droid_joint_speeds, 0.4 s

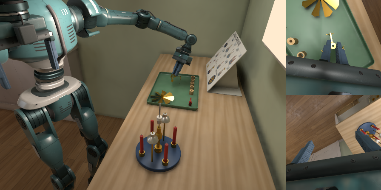R joints 128 56 -100 116 -61 100 -120, 362 -228 404, 0 0 -100, 0 100 0, 110. L joints 69 70 -94 48 120 -88 41, 377 556 91, -18 -43 -89, -93 37 1, 14. Torso joints 498. Base. Camera 814 -423 598, -48 70 -53, 83 56 -1

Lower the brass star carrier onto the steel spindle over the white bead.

[0.00, 0.00, 0.00, 0.00, 0.00, 0.00, 0.00, 0.00, 0.22, 0.15, 0.14, 0.79, -0.13, 0.03, 0.76, 1.00, 0.000, 0.000, 0.000, 0.000]
